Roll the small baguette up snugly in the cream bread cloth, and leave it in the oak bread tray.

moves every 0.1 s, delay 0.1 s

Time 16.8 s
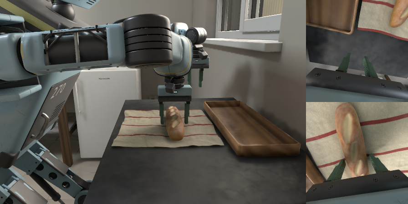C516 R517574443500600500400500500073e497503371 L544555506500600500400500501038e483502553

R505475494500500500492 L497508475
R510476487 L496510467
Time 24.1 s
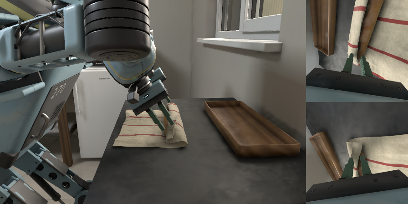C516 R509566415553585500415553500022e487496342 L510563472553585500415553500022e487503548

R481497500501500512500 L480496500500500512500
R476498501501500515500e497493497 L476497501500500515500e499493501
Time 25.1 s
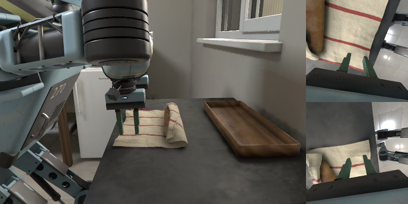C516 R479572415503600500400503500036e487499341 L480570472503600500400503500036e487506548

R495514500500500501503 L494514500500500501503
R499509500 L498510500
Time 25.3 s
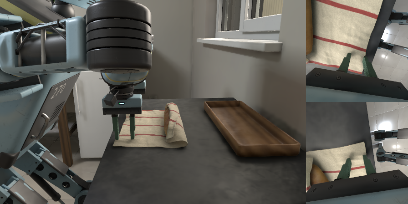C516 R476576415501600500400501500036e487502341 L477574472501600500400501500036e487509548

R499507500 L500506500
R499507500500500500497 L501504500500500500497
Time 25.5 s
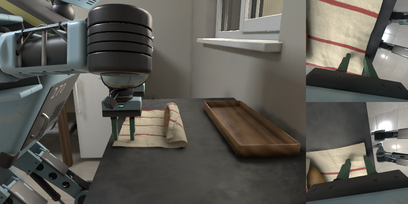C516 R476577415500600500400500500038e487503341 L476576472500600500400500500039e487510548

R500507500500500500490
hold
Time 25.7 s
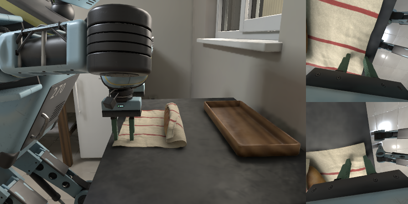C516 R476577415500600500400500500036e487503341 L476576472500600500400500500036e487510548

R502507500500501500509
hold
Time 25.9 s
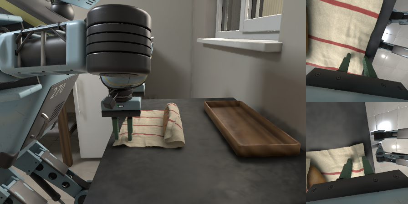C516 R475577415500600500400500500029e487503341 L476576472500600500400500500036e487510548

hold
hold
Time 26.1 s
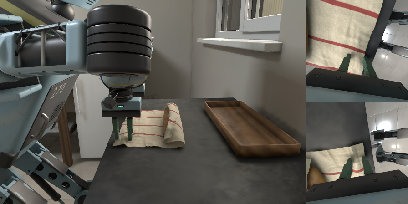C516 R475577415500600500400500500029e487503341 L476576472500600500400500500036e487510548

hold
hold
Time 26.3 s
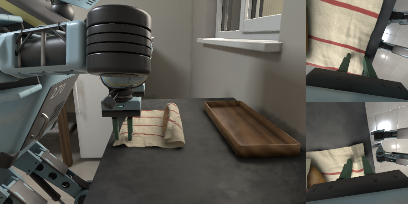C516 R476577415500600500400500500034e487503341 L476576472500600500400500500036e487510548

R500507499500500500493 L501504501500500500496
R501507499 L502504501500500500494
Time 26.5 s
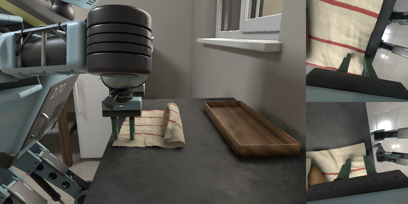C516 R476577415500600500400500500037e487503341 L476576472500600500400500500036e487510548

R503506499500500500493 L504504500500500500493
R505506499 L505504500
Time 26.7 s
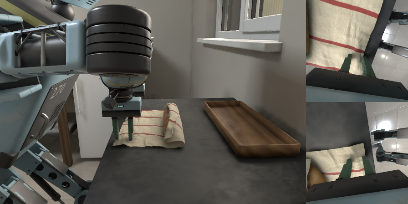C516 R476577415500600500400500500031e487503341 L476576472500600500400500501030e487510548

R505506499499500500493 L506504500500499500493
R505505499 L506504501
